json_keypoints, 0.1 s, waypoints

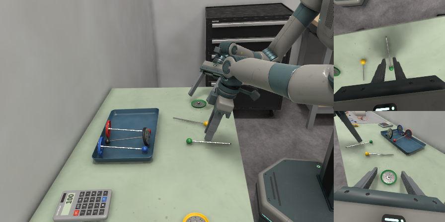R 603 106 43, 44 69 -58, 84 -54 0, 88. L 548 382 44, 31 2 -95, -7 100 0, 26. Camera 508 1147 609, 20 -83 -52, -98 -19 -7
{"right": {"points": [550.2, 23.2, 112.4, 557.3, 135.0, 43.4, 648.3, 76.8, 43.0]}, "left": {"points": [510.3, 379.3, 157.9, 546.2, 405.0, 44.0, 549.5, 359.3, 43.9]}}

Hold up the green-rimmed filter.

{"right": {"points": [554.7, 26.6, 87.2, 561.9, 138.3, 18.2, 652.8, 80.2, 17.8]}, "left": {"points": [510.0, 379.7, 129.5, 545.6, 404.9, 15.3, 548.9, 359.2, 15.5]}}
